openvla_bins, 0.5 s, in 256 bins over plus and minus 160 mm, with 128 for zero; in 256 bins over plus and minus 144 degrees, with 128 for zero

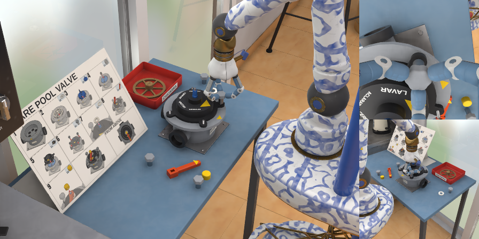R 130 -72 1742, 0 76 65, 18 64 -75, 24, tips 0 -21 131, 17 9 131, -17 9 131. Base. Camera 1195, 0 -76 -64

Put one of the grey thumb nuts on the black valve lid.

128 128 128 128 170 164 16 128 128 128 128 128 128 128 128 128 128 128 128
